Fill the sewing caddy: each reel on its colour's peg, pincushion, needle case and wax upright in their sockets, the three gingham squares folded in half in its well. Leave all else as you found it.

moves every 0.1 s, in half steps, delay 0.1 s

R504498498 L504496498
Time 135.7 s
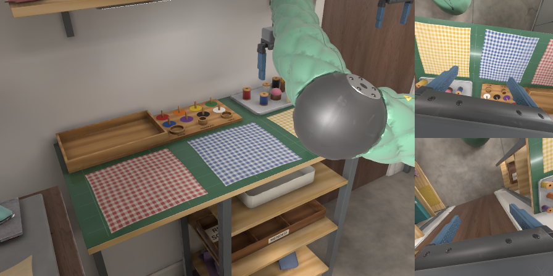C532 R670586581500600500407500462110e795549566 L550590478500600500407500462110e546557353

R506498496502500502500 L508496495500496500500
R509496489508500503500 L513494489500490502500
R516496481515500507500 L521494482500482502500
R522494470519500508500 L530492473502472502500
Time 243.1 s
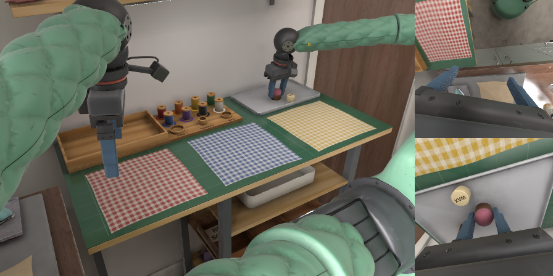C532 R562640553492598515412500453039e691575522 L459584375492600499517500401110e461544250

hold
hold
R504498500500500500506
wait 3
R502488500
R502476500
R502462498
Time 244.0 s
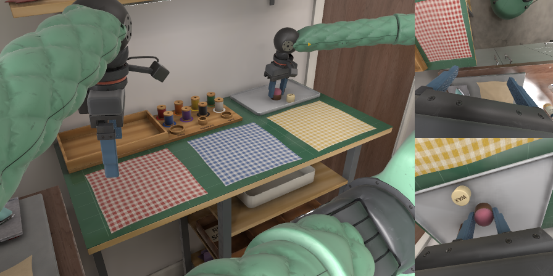C532 R562640553492598515412500453038e691575522 L459584375492600499517500401110e461544250

R502450498
R493444493
R481446486
R457462469e454476506
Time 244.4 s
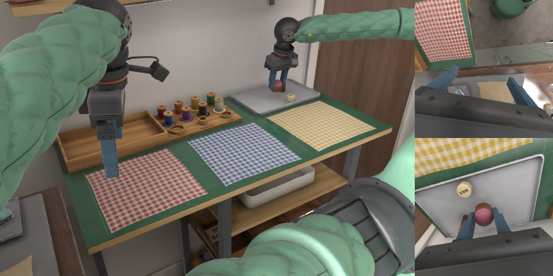C532 R562630553492598515412500453038e690571522 L459584375492600499517500401110e461544250

R438482455e437482511
R425494448e425484512
R425498446e423486510
R425498446500500502500e422490508
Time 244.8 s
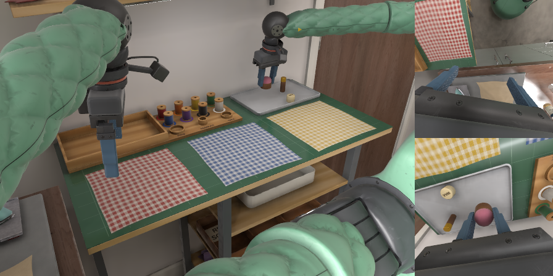C532 R549626545492598515412501453038e679566523 L459584375492600499517500401110e461544250

R425496444e416490507
R425496444
R423496444
R421498444
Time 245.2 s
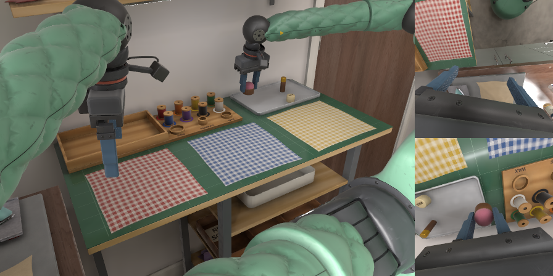C532 R532625533492598516412500453038e663563525 L459584375492600499517500401110e461544250

R423496446e409490495
R425496446
R425494446
R423498444
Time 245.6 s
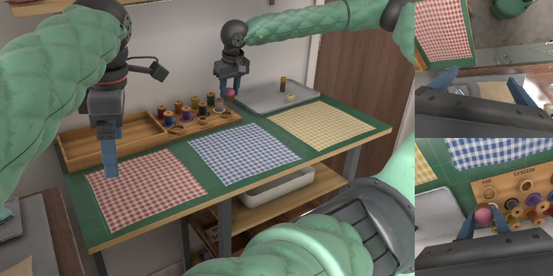C532 R514625522492598516412500453038e645561524 L459584375492600499517500401110e461543250

R423496444e406496484
R425496448e408494479
R423496446
R423496444
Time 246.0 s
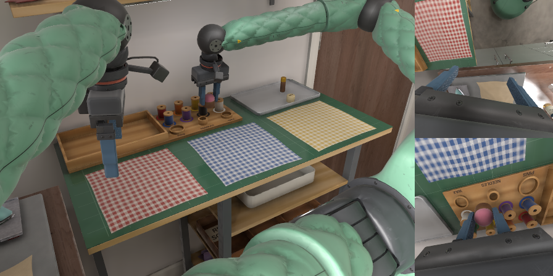C532 R497625510492598516412500453038e626559521 L459584375492600499517500401110e461543250

R427496448
R434496451
R444498458
R459502467e442506479
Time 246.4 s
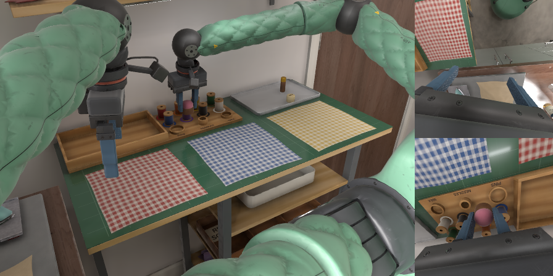C532 R480625499492598516412500453038e608559516 L459584375492600499517500401110e461543250

R472506478e456506484
R487508489
R500512496
R504508500
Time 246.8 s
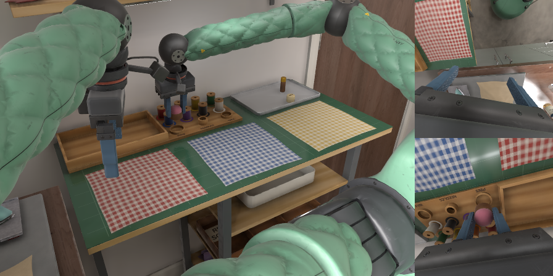C532 R473627494492598516412500453038e601560513 L459584375492600499517500401110e461543250

hold
hold
hold
hold
hold
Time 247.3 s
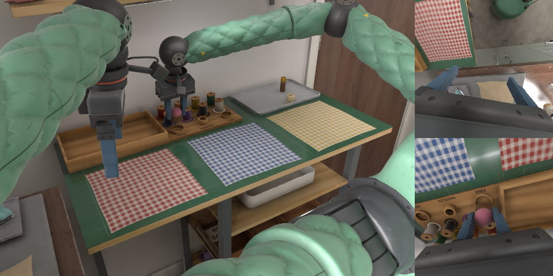C532 R473628494492598516412500453038e601560513 L459584375492600499517500401110e461543250

R502500500
R502504498
R502506498
R504508498
R504508498
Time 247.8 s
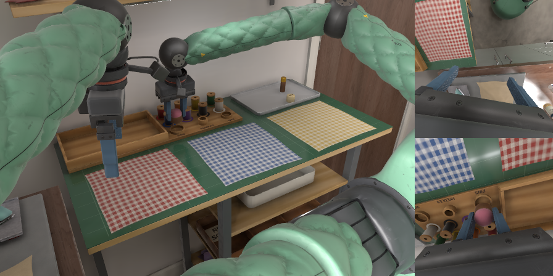C532 R472630494492598515412500453038e600561513 L459584375492600499517500401110e461543250

R502506500
R502506500
R504508500
R504508498
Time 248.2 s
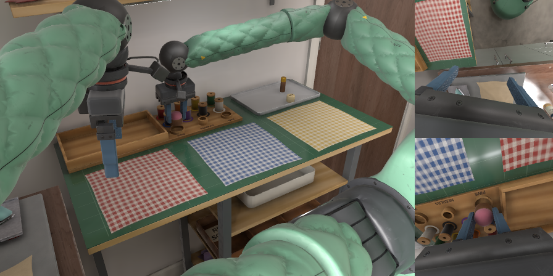C532 R473632494492598515412500453038e600562514 L459584375492600499517500401110e461543250

R502506498
R502506500
R502508500
R504508500
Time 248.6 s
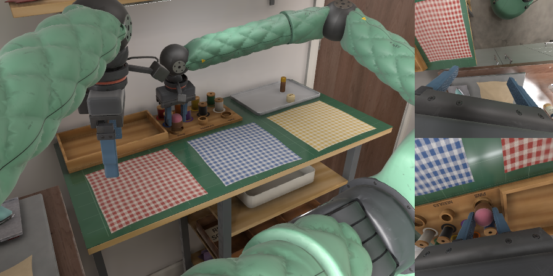C532 R473634494492598516412500453038e600563514 L459584375492600499517500401110e461543250

R504506498
R502506500
R502506500
R502506500
